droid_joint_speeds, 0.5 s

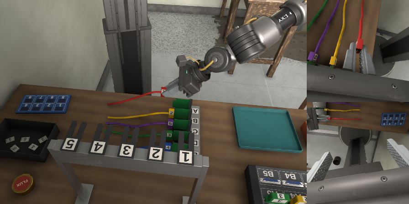R joints 136 21 -78 136 -72 48 -142, 299 -110 506, 0 0 -100, 0 -100 0, 110. L joints 67 38 -107 114 -33 1 -134, 348 72 97, -23 -67 -70, -95 30 3, 9. Torso joints 841. Camera 881 -90 660, -65 14 -74, 21 98 0

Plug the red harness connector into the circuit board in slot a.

[0.00, 0.00, 0.00, 0.00, 0.00, 0.00, 0.00, 0.00, -0.09, -0.04, -0.16, -0.25, 0.18, 0.10, -0.25, 1.00, -0.001]
